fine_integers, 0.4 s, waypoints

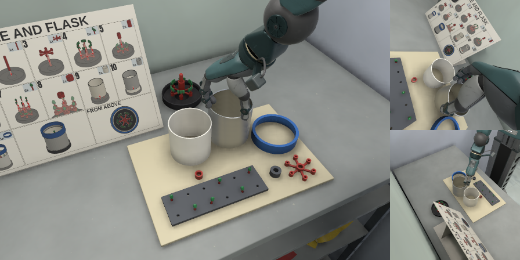R 516 154 148, -8 -9 -99, 92 38 -11, 69, tips 15 5 125, 21 89 126, 5 89 125. Base. Camera 131 447 573, 61 -34 -72, -50 -87 -1
51635,15444,14761,-17333,-25978,1905,6918,1485,486,12466,2108,8917,12560,468,8890,12502,0,0,0

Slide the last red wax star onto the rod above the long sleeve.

44085,13517,8706,-16490,-26775,2295,6916,1490,473,12463,2095,8948,12563,459,8929,12503,19,1,5
